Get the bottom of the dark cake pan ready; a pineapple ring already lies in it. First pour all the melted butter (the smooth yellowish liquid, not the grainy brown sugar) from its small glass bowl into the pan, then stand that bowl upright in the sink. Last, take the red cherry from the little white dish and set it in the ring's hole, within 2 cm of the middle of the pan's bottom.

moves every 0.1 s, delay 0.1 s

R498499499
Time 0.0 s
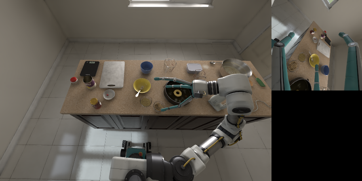C560 R535626319417552521504468595175t500404700i583548700m417548700e632665274 E504560

E494499
E478497
E454494
E427490
E400486
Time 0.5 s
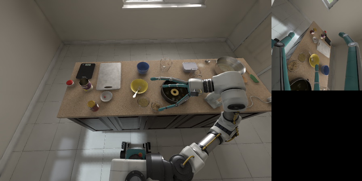C559 R528626322416552515497468595175t500404700i583548700m417548700e628665284 E500559

E375482
E354479
E338477
E327476
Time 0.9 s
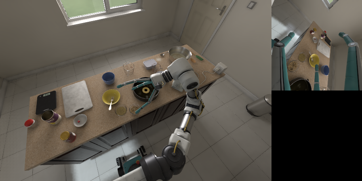C556 R484627324418552475454468583175t500404700i583548700m417548700e590667336 E473555

E322475
E322475
E328476
E339478
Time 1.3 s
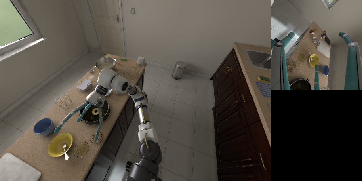C550 R425629287457552426410468530175t500404700i583548700m417548700e494669368 E430549

E356480
E377483
E402486
E429490
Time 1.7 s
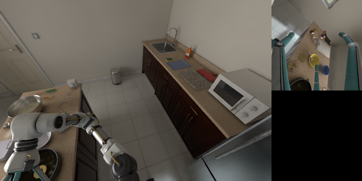C544 R405631230510552415410468470175t500404700i583548700m417548700e412671336 E393544

E458494
hold
hold
hold
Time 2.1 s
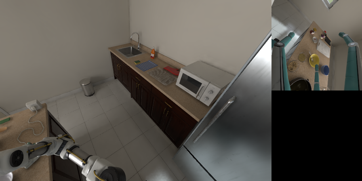C542 R407632206530552420420468449175t500404700i583548700m417548700e388671312 E379542

hold
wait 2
E502500
E513502
E534504
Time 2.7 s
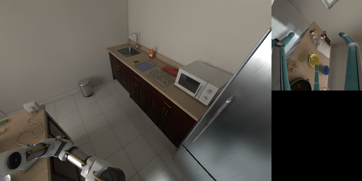C542 R407632206531552420420468449175t500404700i583548700m417548700e388671311 E379542

E562508
E591511
E619515
E641517
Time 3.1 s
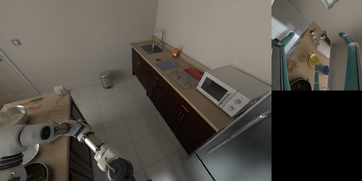C544 R405631231508552415409468472175t500404700i583548700m417548700e414671338 E394544

E658519
E668520
E672521
E668521
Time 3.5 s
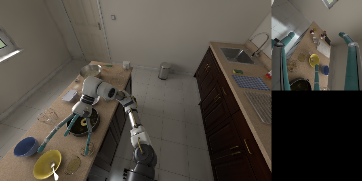C549 R427630290454552428411468534175t500404700i583548700m417548700e500669368 E432548

E658520
E640517
E617514
E589511
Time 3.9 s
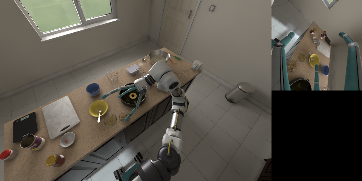C553 R474628321422552466445468578175t500404700i583548700m417548700e578667345 E466553

E557507
hold
hold
hold
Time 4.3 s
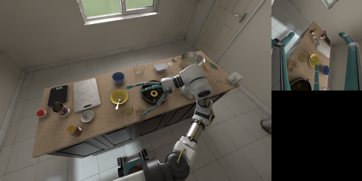C555 R503627325415552492472468591175t500404700i583548700m417548700e609667316 E484555

hold
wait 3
R497503500499503498500t500506500i495497500m505497500
R495509501497506496500t500512500i490494500m510494500
R491517503495511494500t500512500i490494500m510494500
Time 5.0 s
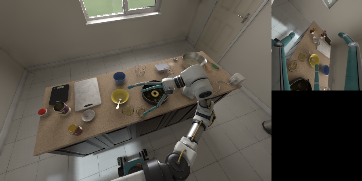C555 R504628325415553494474469591171t500408700i579546700m421546700e610667315 E485555

R488523505493515492500t500511500i491495500m509495500
R486527507491518490500t500511500i490495500m510495500
R485529508490519489500t500511500i491495500m509495500
R484530508490520489500t500501500i500499500m500499500
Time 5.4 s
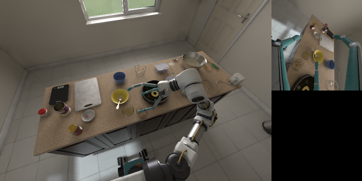C555 R501636328420560502486479597138t500425700i565538700m435538700e612665314 E485555

R484531508490520489500t500506501i493495501m507495501
R484531508490520489500t500502500i498499500m502499500
R483531509490520489500t500503499i497499499m503499499
R483531509490521489500t500501500i497499500m503499500
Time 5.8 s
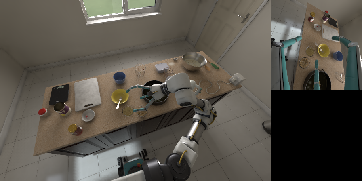C555 R497646332429570510505490599127t500430700i561535700m439535700e610662316 E485555

R483531509490521489500t500511500i485492500m515492500
R483531509491521489500t500502500i498499500m502499500
R483531510491520488500t500497499i504502499m496502499
R483532510490520488500
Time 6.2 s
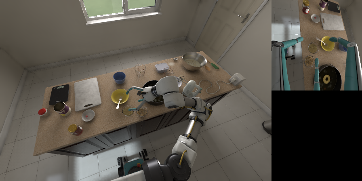C555 R493657335441579517526500596114t500435700i554531700m446531700e604660321 E485555

R483532510490520488500t500498500
R484532509490520489500
R484532509491521489500e478493513
R485533508491521489500e482488510
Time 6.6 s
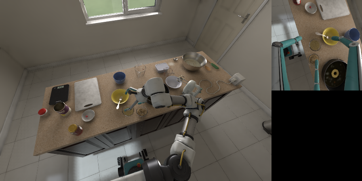C555 R489667339454587518544505590124t500431699i559534699m441534699e595658327 E485555

R486533508490520489500e483482508
R487534507490520488500e484483508
R488535508490520489500e481487508
R489535507490520489500e481489508
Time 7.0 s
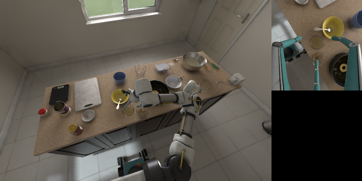C555 R486679342471594516566508575124t500431700i559534699m441534699e588654330 E485555

R489535506490520489500e479489508
R489536506490520488500e478486508
R490536506491520488500e478485507
R490535506491520489500e478490507
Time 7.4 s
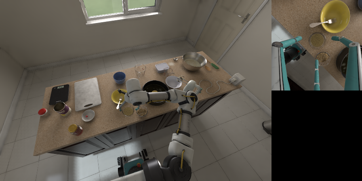C555 R484691344486599509581506558124t500431700i559534699m441534699e581650333 E485555

R491532506492518490500e479491506
R492526505493515492500e481493505
R494520504495512494500e486492503
R496512502497508496500e494493501
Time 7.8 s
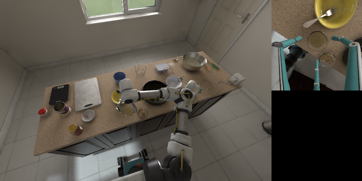C555 R482701345498600502591501542124t500431700i559534699m441534699e574646335 E485555

Re498496500
hold
hold
hold
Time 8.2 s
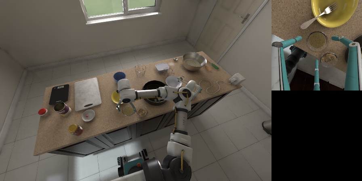C555 R482704346500600500593500537124t500431700i559534699m441534699e572644336 E485555

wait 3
R498498498
hold
hold
R499498498
hold
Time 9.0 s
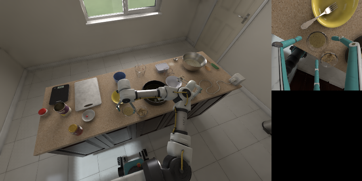C555 R481704346500600500593500537124t500431700i559534699m441534699e571644336 E485555

hold
R500508498
R500517498
R500528498
R500532498
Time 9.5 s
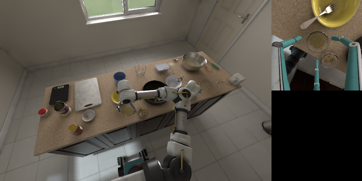C555 R482706346500600500593500537124t500431700i559534699m441534699e572645336 E485555

R500531498
R500527498
R499523499
R499520498
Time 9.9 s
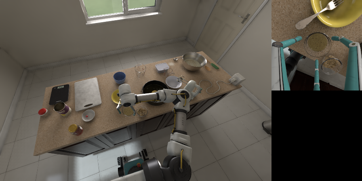C555 R482715346500600500593500537124t500431700i559534699m441534699e572650336 E485555

R499513499
hold
hold
hold
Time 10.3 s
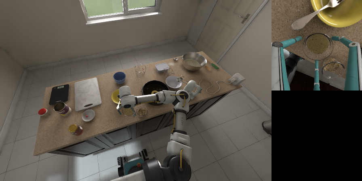C555 R482721346500600500593500537124t500431700i559534699m441534699e572653337 E485555

hold
Rt500506500i494497500m506497500
Rt500511500i489494500m511494500
Rt500512500i489493500m511494500
Rt500512500i489493500m511493500
Rt500512500i502501500m511494500
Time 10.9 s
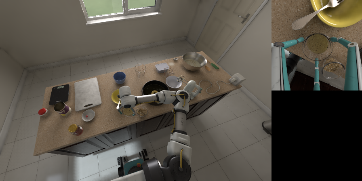C555 R482721346500600500593500537102t500442700i550529699m451528699e572654337 E485555

Rt500503500i495497500m505497500
Rt500510499i483490499m514491499
Rt500516498i471484497m522484497
Rt500520497i471484496m526484496
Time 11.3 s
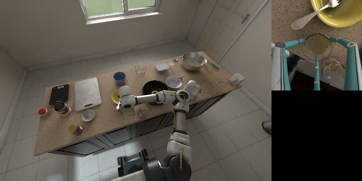C555 R482721346500600500593500537097t500446700i549528699m453528699e572654337 E485555

Rt500520498i473484496m527485496
Ri474483496
Rm528485496
hold
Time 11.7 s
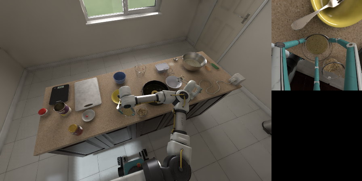C555 R482721346500600500593500537095t500447699i547528699m453527699e572654337 E485555

hold
R500488499
R500476499
R499459499
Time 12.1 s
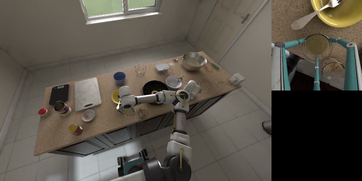C555 R482721345500600500593500537095t500447699i547528699m454527699e572653336 E485555

R500447499
R505441505501499500500e504467495
R512442514502498500500e509459491
R523455527503496500500e519467488
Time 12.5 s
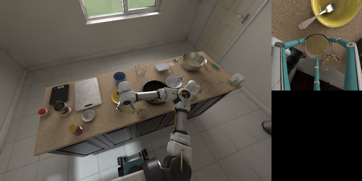C555 R482707346500600500593500537095t500447699i547528699m454527699e572646336 E485555

R532470538504494500500e526482489
R539484546505493500500e531498489
R543492550506492500500e532505489
R544496551507492500500m527486496
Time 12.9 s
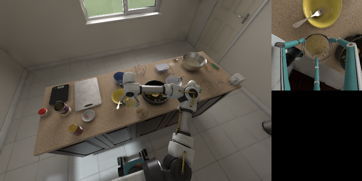C555 R491695357499600504591499542095t500447699i547528699m454527699e579638333 E485555

R544498551507492500500
R544498551507492500500
R544498551507492500500
R544498551508492500500
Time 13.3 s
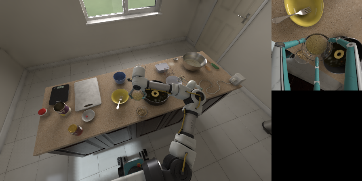C555 R502695371498600510587497549095t500447699i547528699m454528699e588641329 E485555

R544498551508492500500e521508490
R544498550509491500500e521507489
R544498550509490500500e519507490
R542498548510489500500e517510491
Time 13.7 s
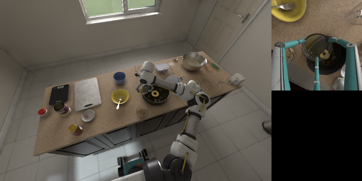C555 R518695390496598518582493557095t500447699i547528699m454528699e594643326 E485555

R540498545510490500500e515514493
R533498538509491500500e512512494
R526499528507493499500e509508495
R516498517e505504497
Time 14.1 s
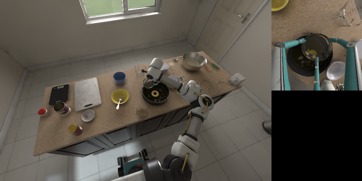C555 R530694405493596527575487564095t500447699i547528699m454528699e599646323 E485555

hold
hold
hold
R499498499
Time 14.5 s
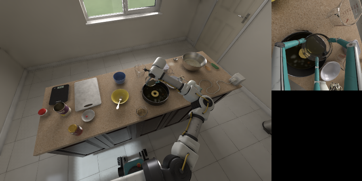C555 R534695410493595530573485567095t500447699i547528699m454528699e599647323 E485555

hold
hold
hold
hold
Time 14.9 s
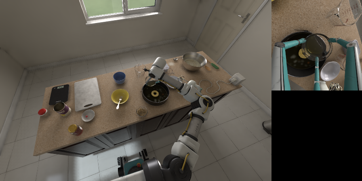C555 R534695410493595530573484567095t500447699i547528699m454528699e599647323 E485555

hold
hold
hold
R499498498503500501500
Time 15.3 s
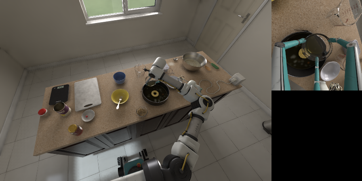C555 R534695410493595530573484567095t500447699i547528699m454528699e599647323 E485555

R500498497506500502500
R501497496510500503500
R501497496513500504500
R501497495516500504500
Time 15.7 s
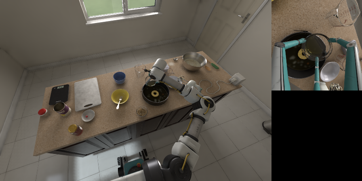C555 R534695410492594534573482566095t500447699i547528699m454528699e602649321 E485555

R501497495517500504500
R501498493518500504500
R501497492518500504500
R500498491518500505500
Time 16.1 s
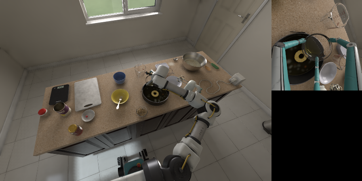C555 R534694411488586550574474562095t500447699i547528699m454527699e610652315 E485555

R500498491518500505500
R500499491518499505500
R501498491518499504500
R501499491518499504500
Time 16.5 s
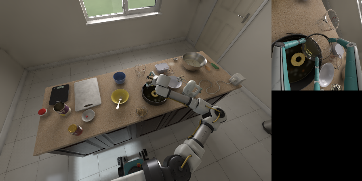C555 R535693410484574566576466556095t500447699i547528699m454527699e617657308 E485555

R501499491518500504500t500519499m528487496
R500500490519500504500
R500499490519500505500
R500500490519500505500
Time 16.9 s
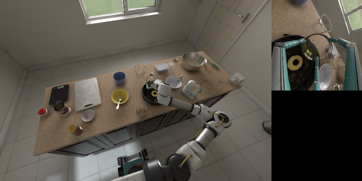C555 R535692409482559579577459549095t500447699i547527699m454528699e623661301 E485555

R500500490518499505500
R500501489518499504500
R501501489518499504500
R501501489518500504500
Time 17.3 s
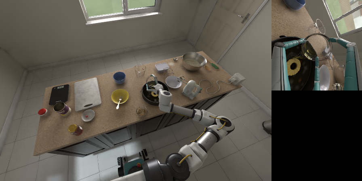C555 R535692407479541589580455540095t500447699i547527699m454528699e627665294 E485555

R501502490519500504500
R500502490519500504500
R500503490518499504500
R500502491515499504500
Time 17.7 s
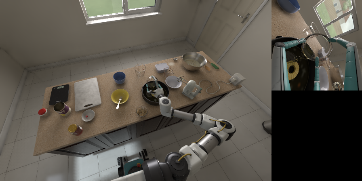C555 R536691405478523595582451530095t500447699i547527699m454528699e629668291 E485555

R500501492512499503500
R498499494509499502500
R497498495508499501500e501512495
R498499495507500501500i473485496m527486496e500521493
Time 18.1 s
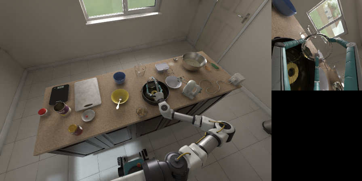C555 R536692403477508597583450524095t500447699i548527699m454528699e630670289 E485555

R499499495508500502500e500530489
R501499495508500502500e499534486
R501499495509500502500e498537484
R502499495509500502500e496539483
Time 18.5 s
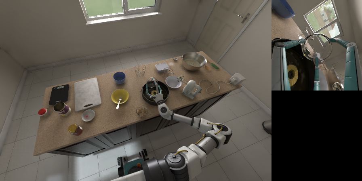C555 R536691402476500597584450521095t500447699i547528699m454528699e629678287 E485555

R501499495509500502500e496539482
R502499495508501502500e495536483
R502499496e496525487
hold
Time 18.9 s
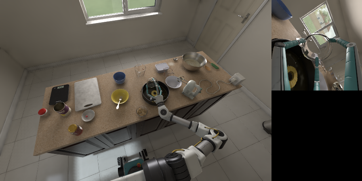C555 R536691400476491597585450517095t500447699i547528699m454528699e628690282 E485555

hold
R499498499501500500500
hold
hold
